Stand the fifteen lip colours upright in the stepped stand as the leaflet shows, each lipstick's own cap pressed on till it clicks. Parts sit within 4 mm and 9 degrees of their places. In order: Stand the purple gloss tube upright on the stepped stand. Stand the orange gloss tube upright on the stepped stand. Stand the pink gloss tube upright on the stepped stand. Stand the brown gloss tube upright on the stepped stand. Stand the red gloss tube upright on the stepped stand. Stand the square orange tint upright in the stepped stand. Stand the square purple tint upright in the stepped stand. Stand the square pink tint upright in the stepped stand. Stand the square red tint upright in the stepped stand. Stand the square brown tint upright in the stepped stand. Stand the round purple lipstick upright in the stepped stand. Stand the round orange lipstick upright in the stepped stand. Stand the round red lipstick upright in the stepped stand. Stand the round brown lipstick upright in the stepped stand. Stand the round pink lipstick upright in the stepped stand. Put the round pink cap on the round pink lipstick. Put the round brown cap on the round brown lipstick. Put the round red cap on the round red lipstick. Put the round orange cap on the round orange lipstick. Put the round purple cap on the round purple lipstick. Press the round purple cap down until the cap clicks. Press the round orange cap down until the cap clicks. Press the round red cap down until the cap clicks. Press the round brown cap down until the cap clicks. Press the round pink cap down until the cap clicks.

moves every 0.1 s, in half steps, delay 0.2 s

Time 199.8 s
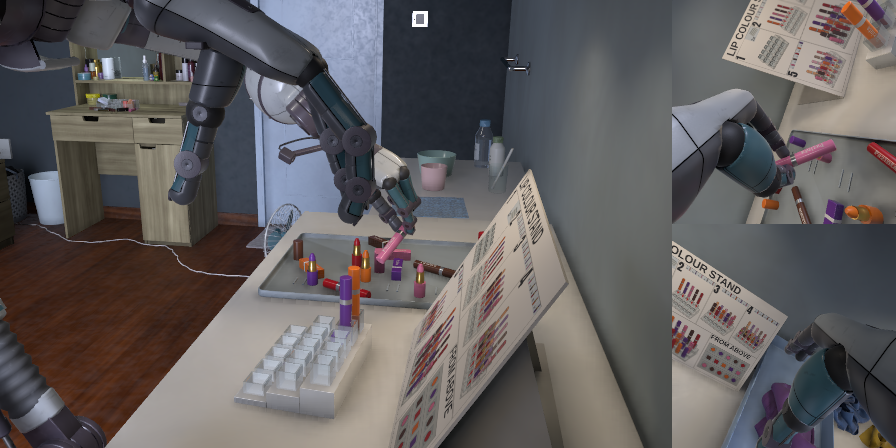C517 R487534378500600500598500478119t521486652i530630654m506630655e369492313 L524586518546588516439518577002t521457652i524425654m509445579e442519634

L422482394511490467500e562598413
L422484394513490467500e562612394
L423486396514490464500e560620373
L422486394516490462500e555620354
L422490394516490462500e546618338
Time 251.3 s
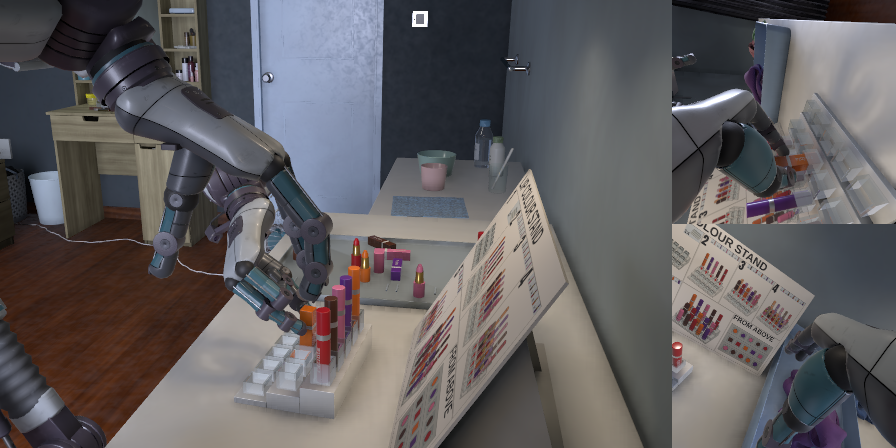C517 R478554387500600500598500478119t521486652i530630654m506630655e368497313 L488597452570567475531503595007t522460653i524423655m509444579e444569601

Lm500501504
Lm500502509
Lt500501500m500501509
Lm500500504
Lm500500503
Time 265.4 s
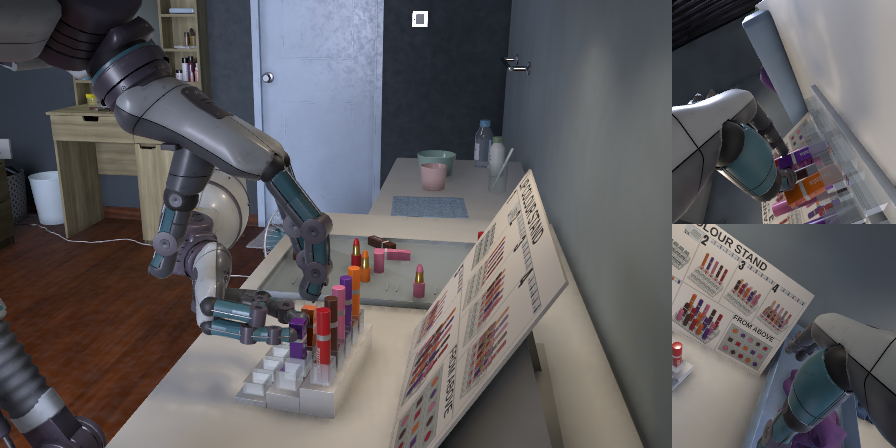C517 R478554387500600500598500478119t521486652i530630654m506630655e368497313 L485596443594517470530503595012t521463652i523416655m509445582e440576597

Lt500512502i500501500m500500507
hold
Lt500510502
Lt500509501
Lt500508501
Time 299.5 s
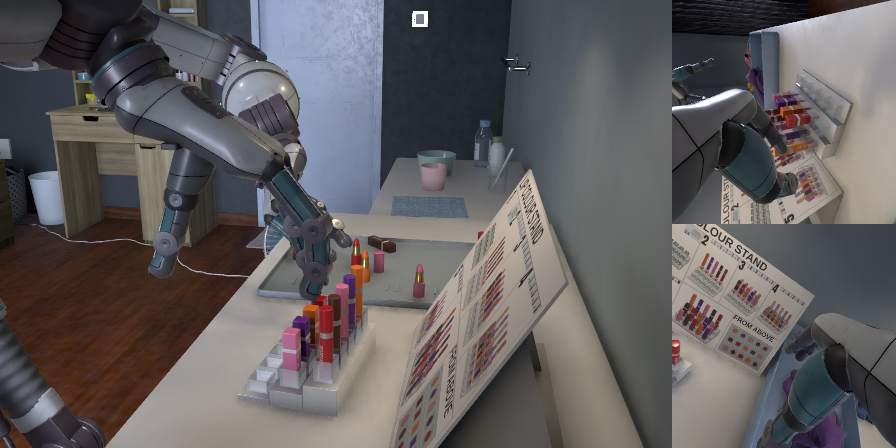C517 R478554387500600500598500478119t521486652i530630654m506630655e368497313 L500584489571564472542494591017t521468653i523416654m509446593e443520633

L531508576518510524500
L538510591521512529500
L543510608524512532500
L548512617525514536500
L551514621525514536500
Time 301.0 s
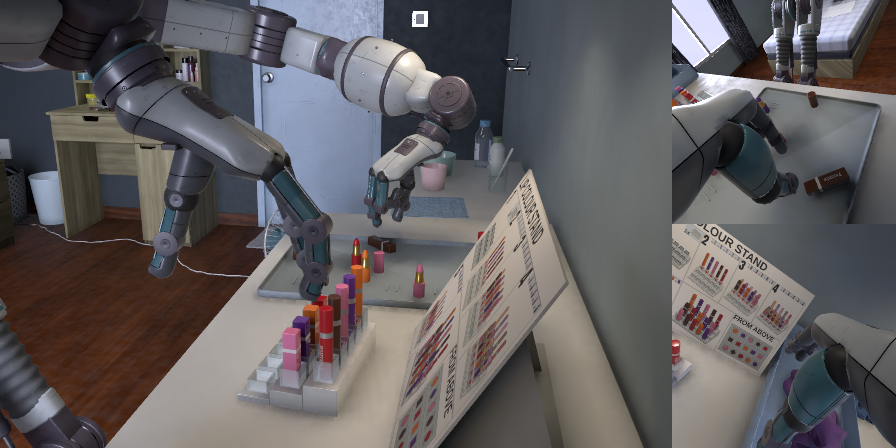C517 R478554387500600500598500478119t521486652i530630654m506630655e368496313 L526597568486597518579500561017t521468653i523416654m509446593e466512616

L501534504
hold
L500504500
hold
hold
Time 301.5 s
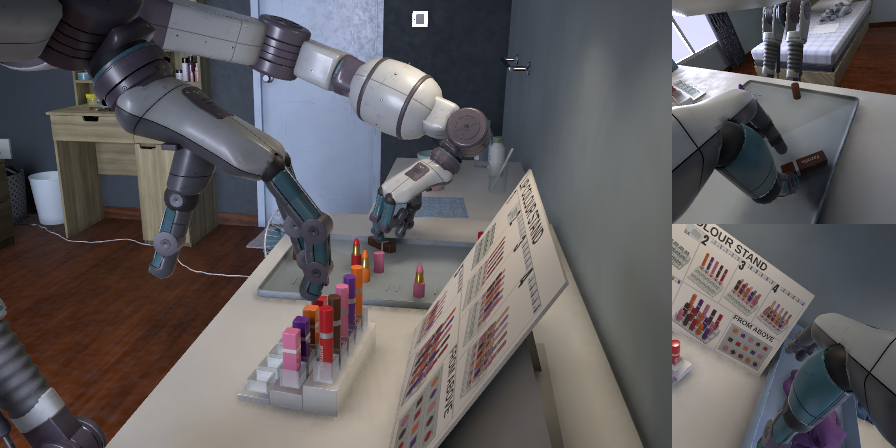C517 R478554388500600500598500478119t521486652i530630654m506630655e368496313 L527606571481595525580501559017t521468653i523416654m509446593e469516611

hold
hold
L500504500
L500510500
L500514500
L502512499
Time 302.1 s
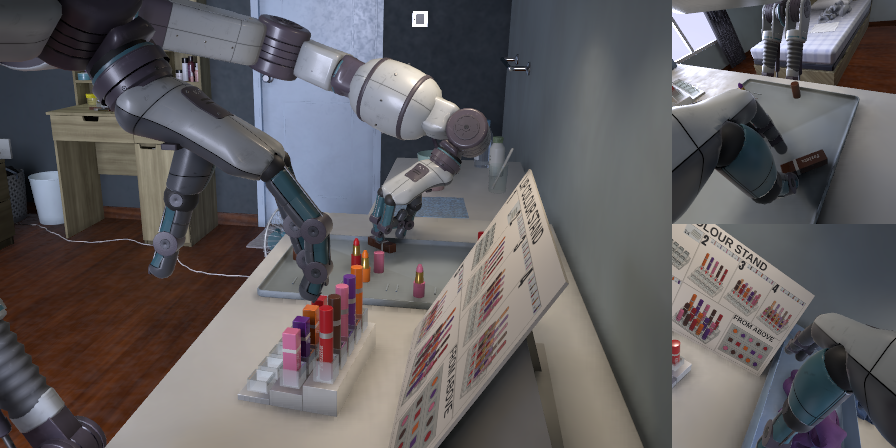C517 R478554387500600500598500478119t521486652i530630654m506630655e368496313 L527607571481595525580500559017t521468653i523416654m509446593e470516611

L502512499
L500512500
L498512501
L500512500
L500512500
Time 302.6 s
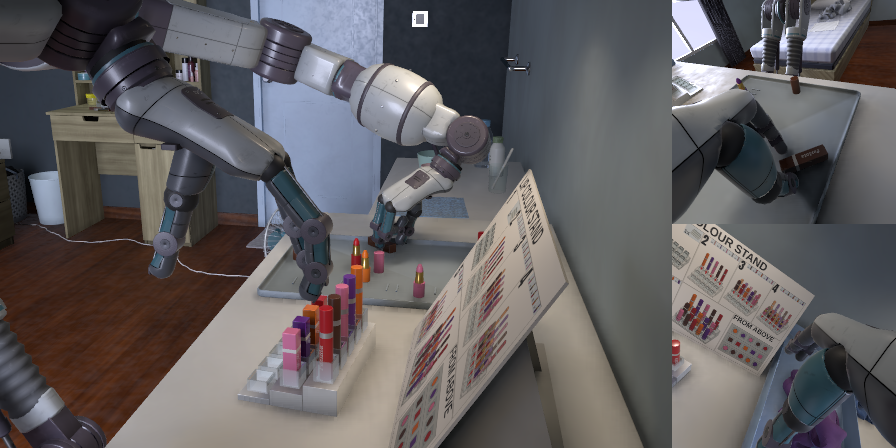C517 R478554387500600500598500478119t521486652i530630654m506630655e368496313 L527610571481595525580500559017t521468653i523416654m509446593e470518610

L500508500
hold
L500500500
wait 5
Lt500498500i500502500
Lt500496500i500503500
Li500503500
Lt499496500i500503500
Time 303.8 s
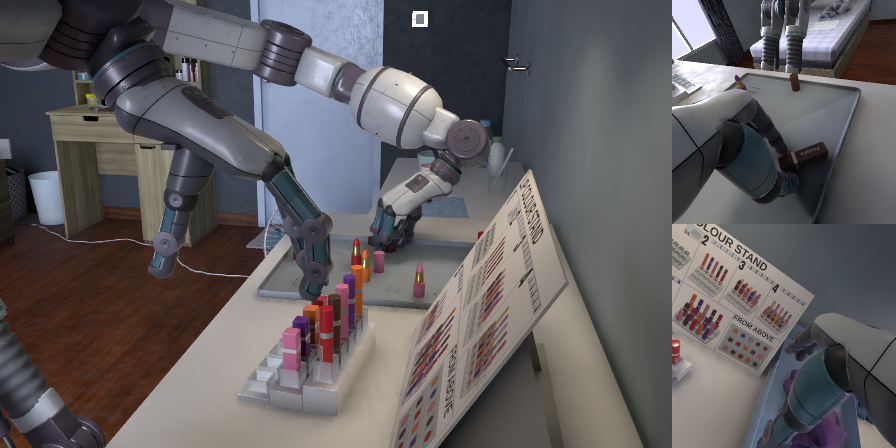C517 R478554387500600500598500478119t521486652i530630654m506630655e368496313 L528611571481595525580500559015t522467653i523417654m509446593e470518610

Lt499496500i500504500
hold
Lt500496500i500504500
Lt500496500i500504500
Lt500496500
Lt500495500
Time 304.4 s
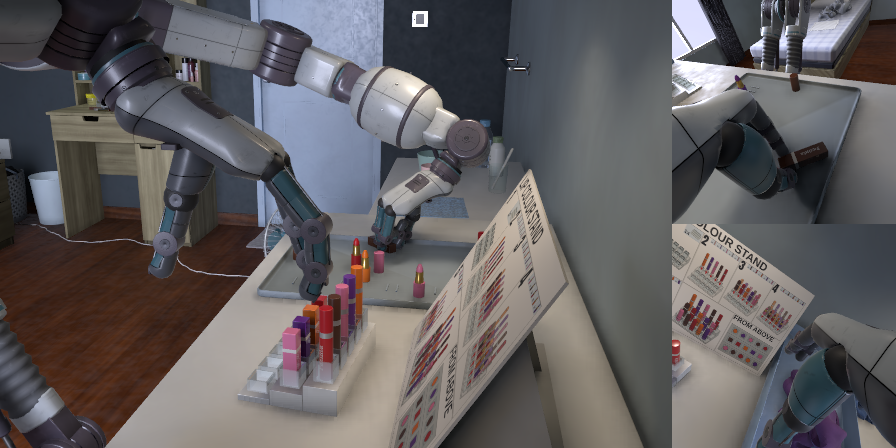C517 R478554387500600500598500478119t521486652i530630654m506630655e368496313 L528611571481595525580500559006t521461653i523423655m509446593e470518610

Lt500497499i500503499
Lt500492497i501508497m500500497
Lt501487496i502513496m500501496
Lt501487496
L500492500t501489497i501510497m500500496
L500476500t501494498i501506498m500500496
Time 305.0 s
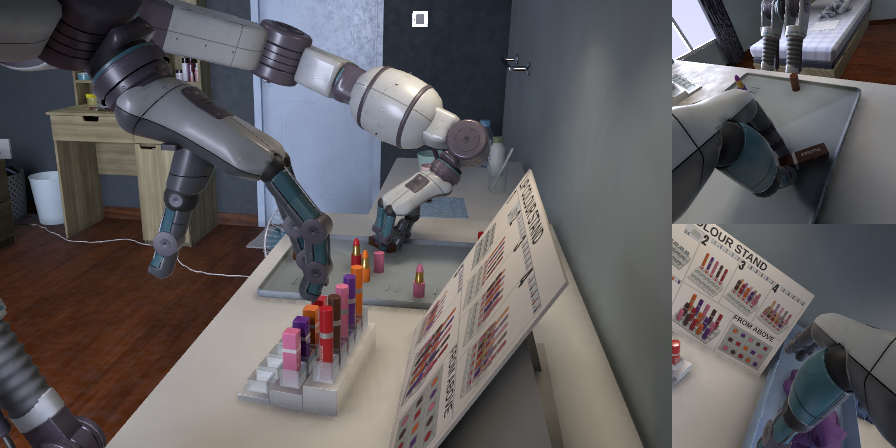C517 R478554387500600500598500478119t521486652i530630654m506630655e368496313 L528611571481595525580500559002t521459653i524425654m509446590e470518610

L499454496t501495499i501504499m500500496
L495432491501500498500m500500496
L488426468509496487500m500500496
L477434436521490471500m500500496e479456535
L466452408525484457500m500499497e477458534
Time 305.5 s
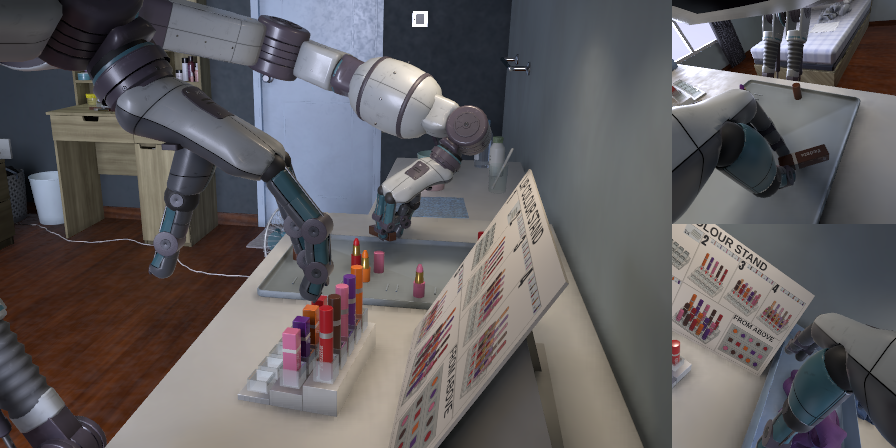C517 R478554387500600500598500478119t521486652i530630654m506630655e368496313 L527601570483595526580498559003t521459653i524425655m509446584e468513614

L462464392518482449500t502494498i501507498m500499498e478468530
L459472385505480448500t502492498i501508498m500499498e478480525
L457476383495480449500t502491497i501509497m500499499e480490523
L458474381485480450500t501490497i501511497m500499499e481494520
L456474380477482451500t501488496i501512496e484500515
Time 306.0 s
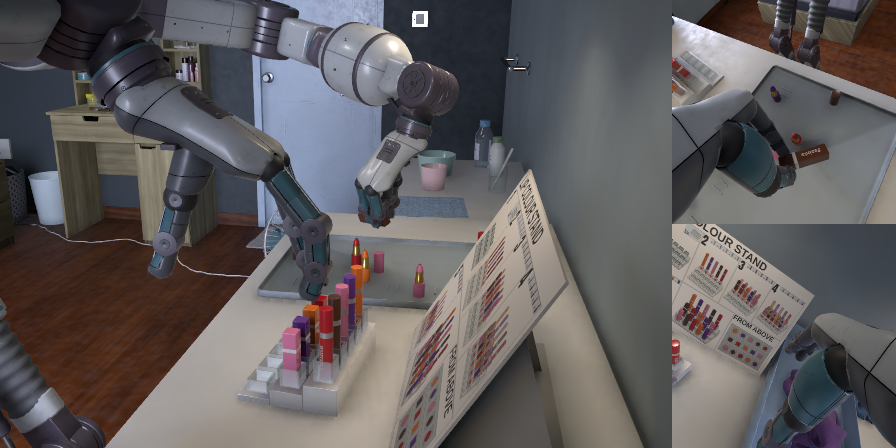C517 R478554387500600500598500478119t521486652i530630654m506630655e368496313 L520590545516590541562459567003t522458653i524425655m509445579e463506621

L456476382470482455500i502512496e485506513
L457476383464484456500e484514511
L460478387457486461500e483522511
L462478392451488462500e481524512
L465482402448490465500
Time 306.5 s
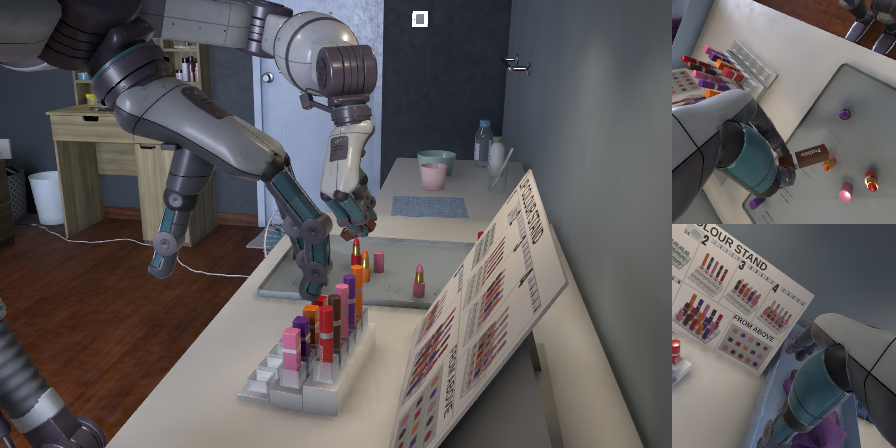C517 R478554387500600500598500478119t521486652i530630654m506630655e368496313 L510583513547584528530456585003t521458653i524425654m509444579e460508623

L469482409447494468500
L472488419446498472500
L475492430447502476500
L478496442448504480500e457556517
L484500455453506483500t503488497e458554514
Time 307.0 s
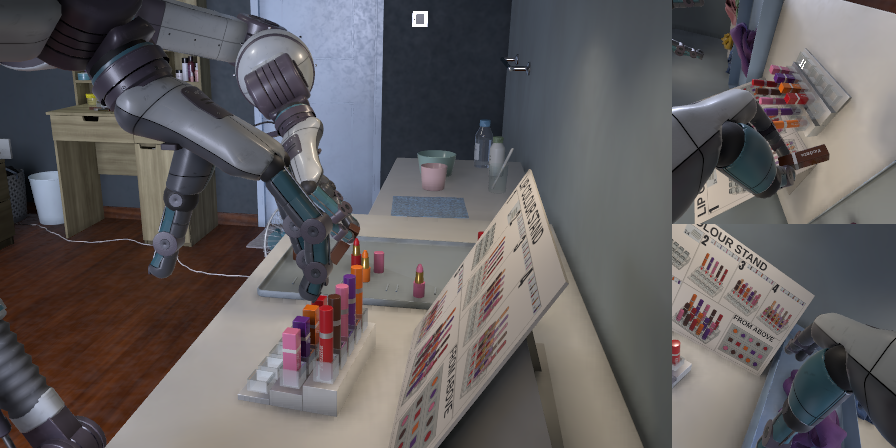C517 R478554387500600500598500478119t521486652i530630654m506630655e368496313 L503578488567574497514491599003t521458652i524425654m509444579e454519626

L487506462457508483500e457558511
L488520468464508486500e456568505
L492540473472508490500e454576499
L495554483479506494500e458572494
L500556494e469556495
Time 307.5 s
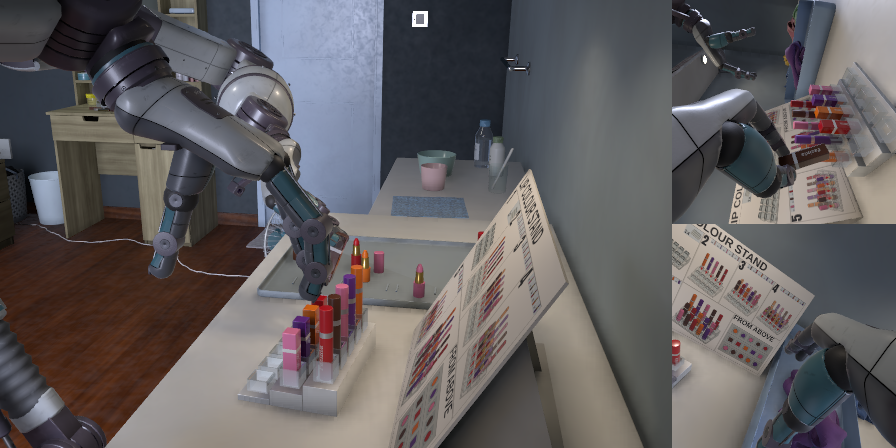C517 R478554387500600500598500478119t521486652i530630654m506630655e368496313 L499578475575558469520525595003t522458653i524425654m509444579e444535627

L502540499t502489497i501509497e482534495
L502520499499500498500t502491498i501508498e491516497
Lt501495499i500504499m500500499
Lm500501500
Lm500500501
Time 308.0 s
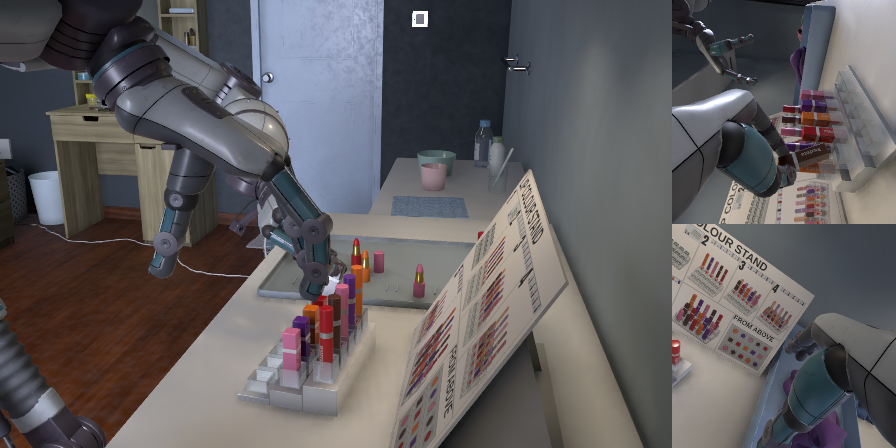C517 R478554387500600500598500478119t521486652i530630654m506630655e368496313 L498587473575554463523531592003t522458653i524425654m509444579e439542626

hold
hold
L501504498504496501500
L503508495509490503500
L503508495509490503500i501506498
L501508498
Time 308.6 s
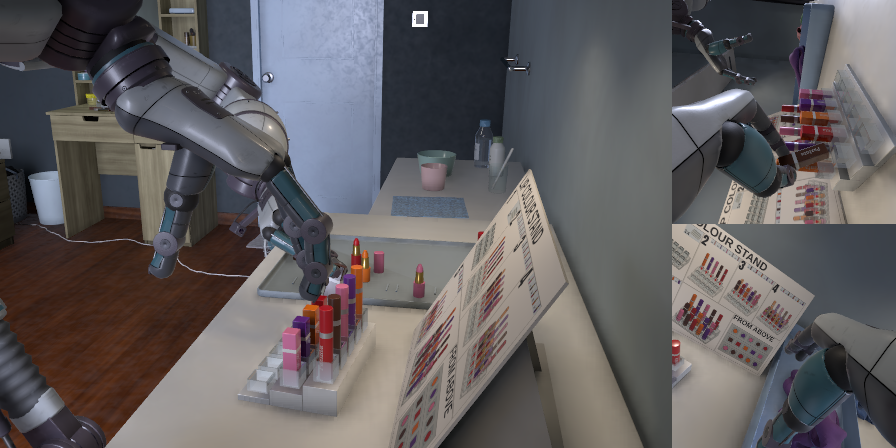C517 R478554388500600500598500478119t521486652i530630654m506630655e368496313 L499588473576555466521529593004t522459653i524425655m509444580e441542625

L501508502i501505499
L506504505
L510502505
L510502505
L507504504501500498500
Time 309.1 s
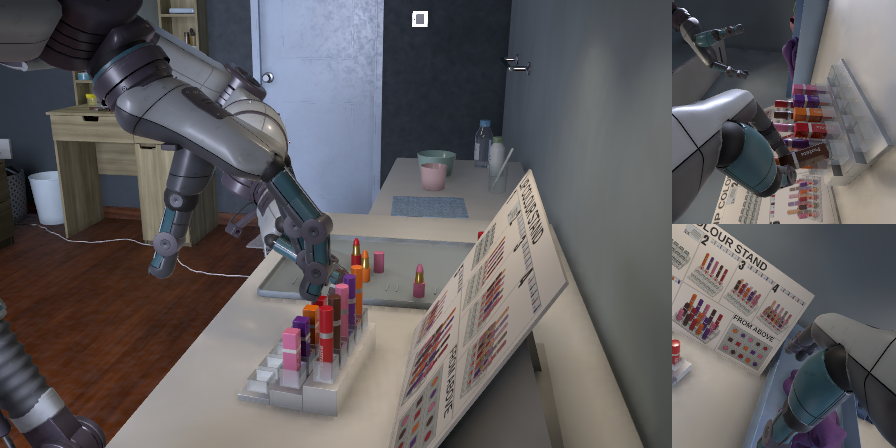C517 R478554388500600500598500478119t521486652i530630654m506630655e368496313 L500590474576557470517527595004t522459653i524424655m509444580e442542624

L500504500504500493500
L493504496505500490500
L488506495506500486500
L488506493508500485500
L489506493510500484500
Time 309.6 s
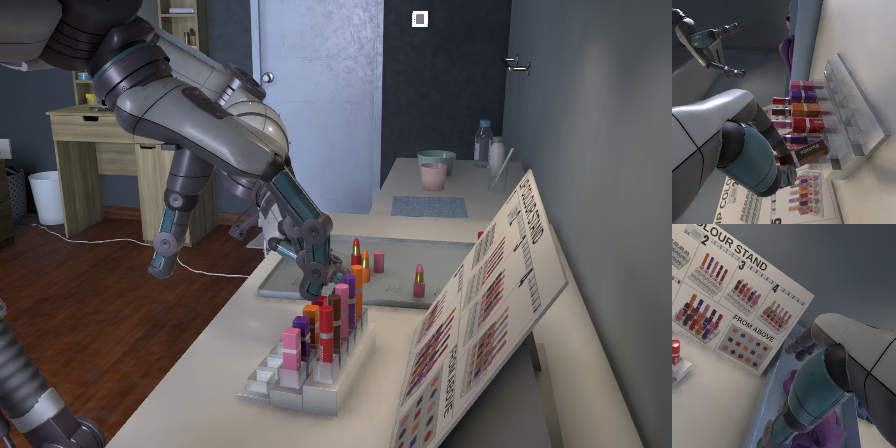C517 R478554387500600500598500478119t521486652i530630654m506630655e368496313 L500590474579554472519523596004t523459653i524424655m509444580e442544624

L489504493510500484500i501506498
L488506495508500485500
L488506495506500486500
L488506495507500488500i500505499
L490506495507500488500
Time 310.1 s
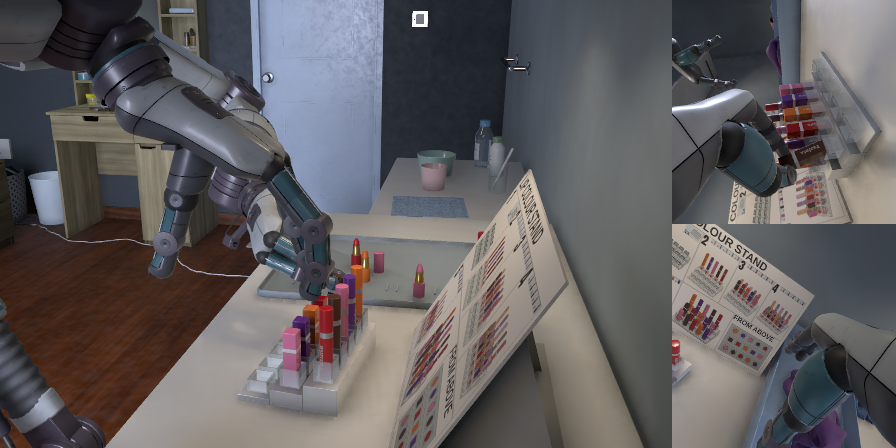C517 R478554387500600500598500478119t521486652i530630654m506630655e368496313 L497591472586545475521513597004t523459653i524425654m509444580e441548622

L490508495507500488500
L490510495505500490500
L490508495505500490500
L494510495504500493500i501506498
L497512497503500495500t500495499i501505499e500508494
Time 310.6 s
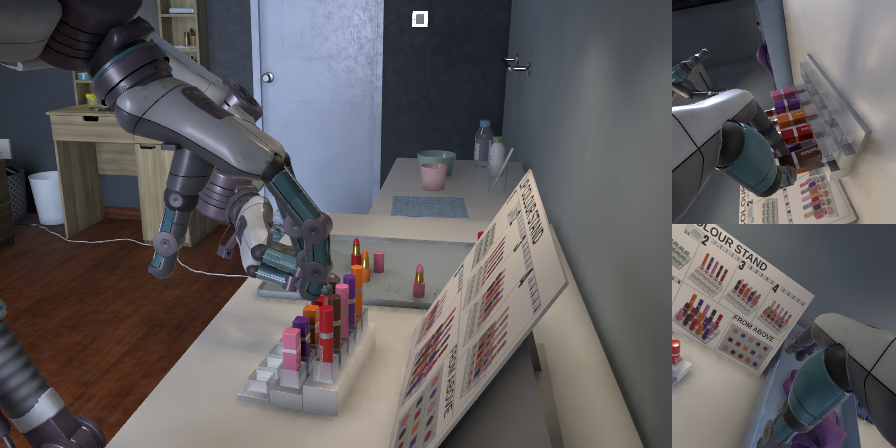C517 R478554387500600500598500478119t521486652i530630654m506630655e368496313 L495593471590537477523505597004t522459653i524425655m509444580e440552620

L498512499503498495500e501506496
L498508499e499506498
hold
hold
hold
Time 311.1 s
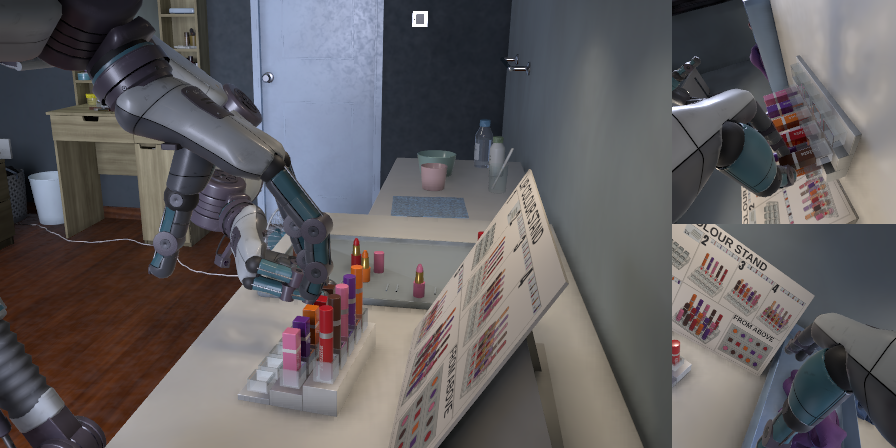C517 R478554387500600500598500478119t521486652i530630654m506630655e368496313 L494595470592533478522502597004t522459653i524424655m509444580e440554619

Lt500497499i500503499
Lt500499500i500501500
Lt500501500i500499500
hold
Lt500501500i500499500
Lt500501500i500499500
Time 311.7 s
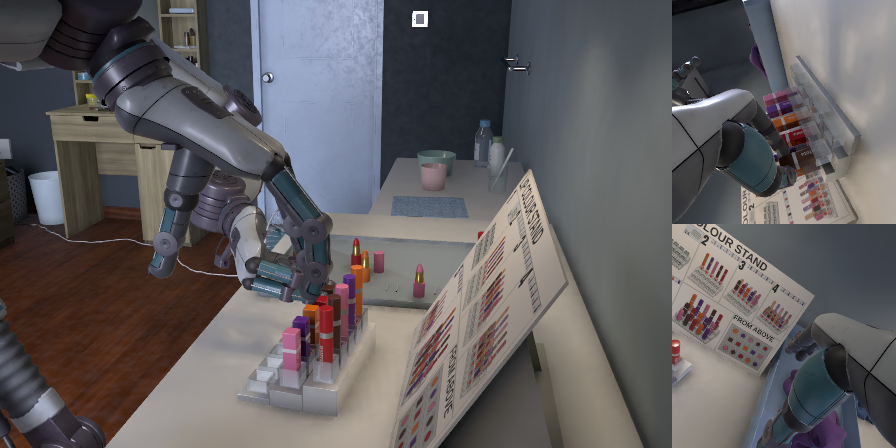C517 R478554387500600500598500478119t521486652i530630654m506630655e368496313 L494595470592533478522502597006t522460653i524423655m509444580e440554619

Lt500504500i499495500
Lt500508500i499491500m500500502
Lt500507500i498490500m500503506
Li498489500m500501505
Li498489500m500501508
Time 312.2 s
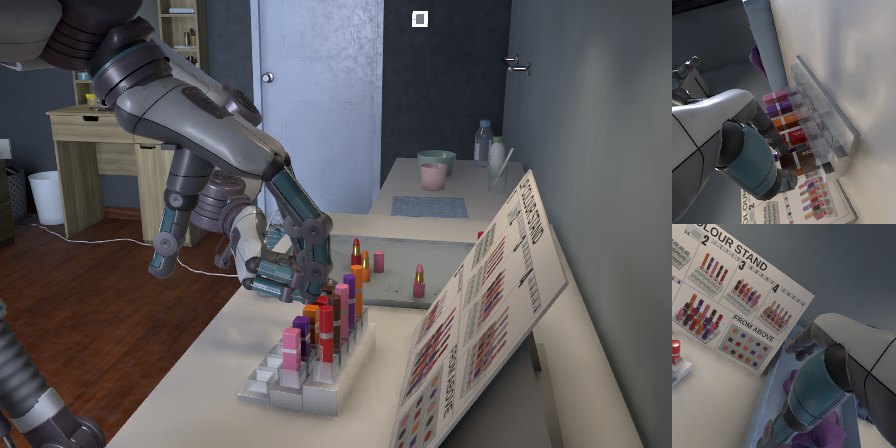C517 R478554388500600500598500478119t521486652i530630654m506630655e368496313 L494595471592533479522502598014t521467653i524421654m509445582e440554619

Lm500500506
L501500496i498490501m500500506
Li498491502
L501502498i498491502m500499503
hold
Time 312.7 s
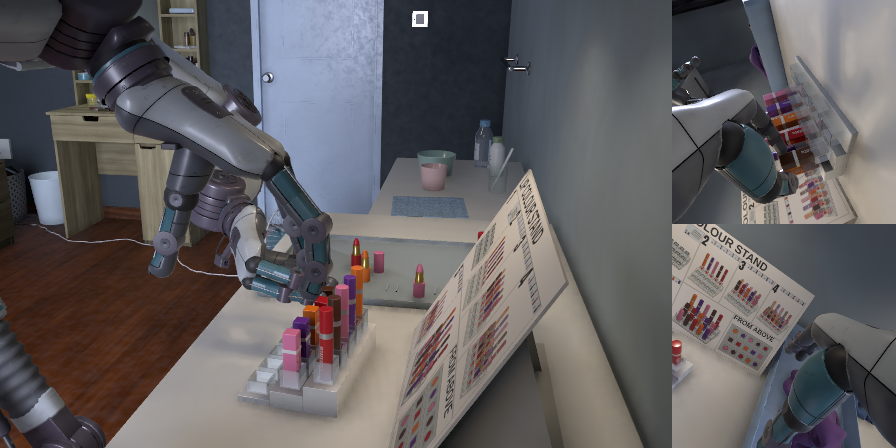C517 R478554388500600500598500478119t521486652i530630654m506630655e368496313 L494595471592533478522502597017t521468653i523416654m509446591e440553619

hold
L502502499
L502502501
L503502503i499494501
L503496503500500500500i499495501
L503480503i499497501
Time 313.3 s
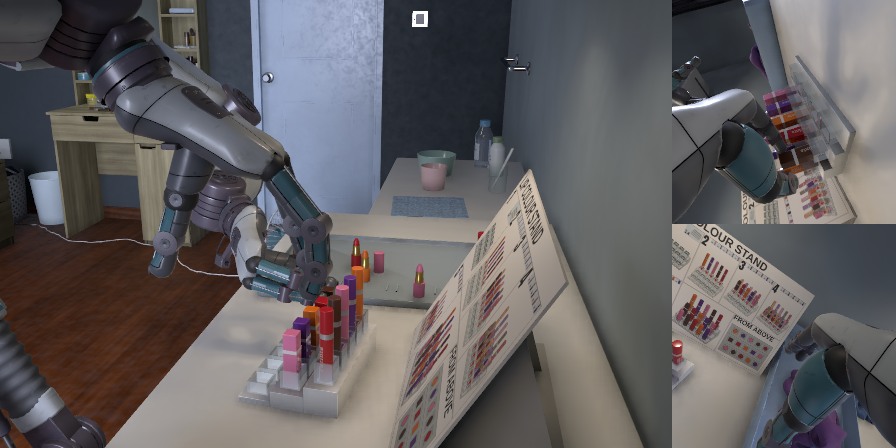C517 R478554388500600500598500478119t521486652i530630654m506630655e368496313 L494595471592533478522502597019t521468653i522413655m509445593e439553620

L501456504501500502500
L499434511501500504500i500501500
L497430532503500511500i501505499
L495454573507502525500i501506499
L492480607510502533500
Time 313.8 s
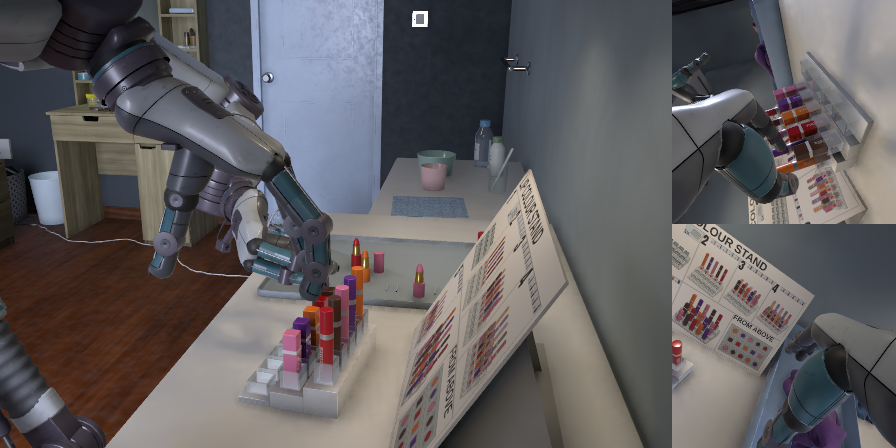C517 R478554387500600500598500478119t521486652i530630654m506630655e368496313 L494585473591535478523502597020t521469653i522410656m509445593e442544624

L490496622510502534500
L490502620510502533500
L492506613509502531500
L492506600509502529500
L496504585507502525500
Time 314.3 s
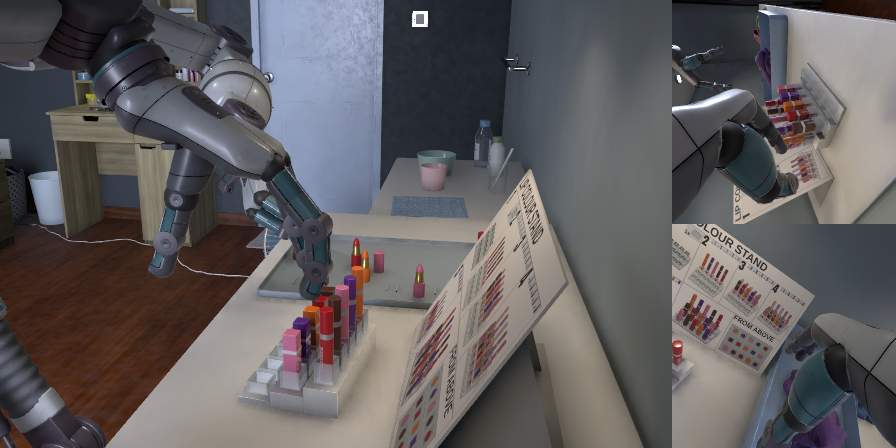C517 R478554388500600500598500478119t521486652i530630654m506630655e368496313 L491582501578560481524500597018t521469653i523415655m509445593e429512643

L498504570506502521500
L499506559506500519500
L498506551505500517500
L499506540505500517500
L499506532505500515500
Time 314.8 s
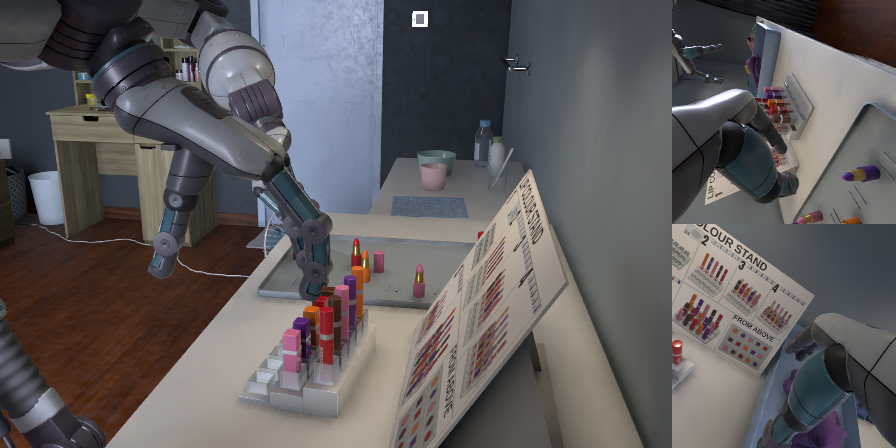C517 R478554387500600500598500478119t521486652i530630654m506630655e368496313 L489584520565575483525500597018t521469653i523415655m509445593e418499649

L500506521503502510500
L500508515502502506500
L501510510502500506500
L500514508
L500528506501500504500
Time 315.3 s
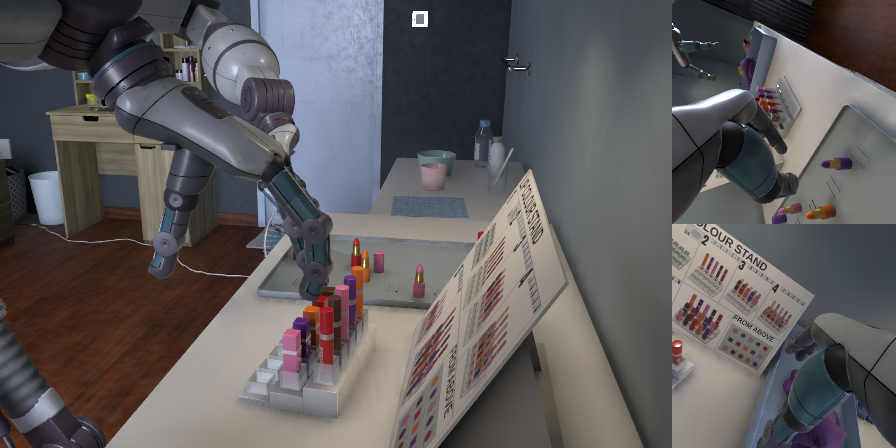C517 R478554387500600500598500478119t521486652i530630654m506630655e368496313 L488586527557581484526500596018t521469653i523415655m509445593e415497650

L500540506501500504500
L501542504
L500534500
L498518501
hold
